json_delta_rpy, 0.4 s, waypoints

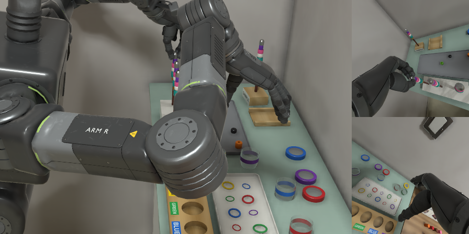R 471 -98 1055, 0 0 -100, 100 0 0, 96, tips 15 -12 123, 21 106 124, 4 106 125, -13 107 122, -28 104 102. L 365 405 961, -1 0 -100, -80 -60 1, 5, tips 16 -37 124, 24 -58 125, 6 -57 125, -10 -40 59, -21 -40 54. Base. Camera 235 -1071 1584, 8 87 -48, 100 -7 4

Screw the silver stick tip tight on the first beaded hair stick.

{"right": {"position": {"x": 0.4, "y": -0.4, "z": -0.2}, "rotation": {"roll": 0.1, "pitch": 0.0, "yaw": 0.0}}, "left": {"position": {"x": 0.0, "y": 1.8, "z": 0.3}, "rotation": {"roll": 0.1, "pitch": -0.5, "yaw": -49.0}, "grip": 0.00, "thumb": {"thumb_x": 0.0, "thumb_y": -10.9, "thumb_z": -3.0}, "index": {"index_x": -0.7, "index_y": 3.6, "index_z": -1.2}, "middle": {"middle_x": 0.0, "middle_y": 5.0, "middle_z": -2.0}, "ring": {"ring_x": 0.0, "ring_y": -1.2, "ring_z": -2.4}, "little": {"little_x": -0.1, "little_y": -0.9, "little_z": -2.0}}, "base": {"forward": 0.2, "left": -0.1, "turn_left": 0.0}}
